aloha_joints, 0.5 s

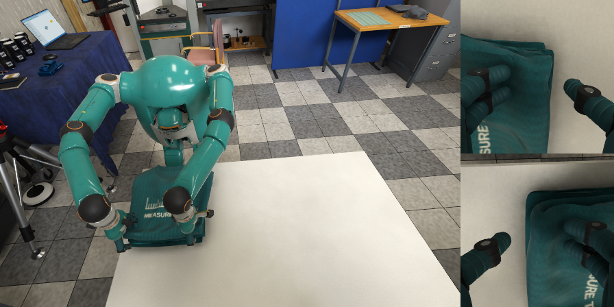R joints 110 30 -93 40 -69 88 31, 620 -117 95, -14 0 -99, -99 0 14, 51, tips 0 -34 145, 12 34 147, -12 33 146. L joints 110 27 -92 37 -70 89 30, 620 102 95, -14 1 -99, 99 -1 -14, 51, tips 0 35 145, 12 -33 147, -12 -33 146. Torso joints 440. Base. Camera 994 240 829, -70 2 -71, 8 100 -6
[1.913, 0.475, -1.612, 0.648, -1.213, 1.558, 0.530, 0.41, 0.000, 0.035, 0.145, 0.012, -0.033, 0.147, -0.012, -0.033, 0.146, 1.911, 0.527, -1.627, 0.703, -1.196, 1.539, 0.540, 0.40, 0.000, -0.034, 0.145, 0.012, 0.034, 0.147, -0.012, 0.033, 0.146, 0.440, 0.000, 0.000, 0.000]

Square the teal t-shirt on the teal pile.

[1.971, 0.574, -1.604, 0.828, -1.223, 1.538, 0.624, 0.89, 0.000, 0.068, 0.145, 0.012, -0.065, 0.147, -0.012, -0.065, 0.147, 1.972, 0.617, -1.619, 0.867, -1.207, 1.523, 0.626, 0.89, 0.000, -0.067, 0.146, 0.012, 0.067, 0.147, -0.012, 0.067, 0.147, 0.440, 0.000, 0.000, 0.000]
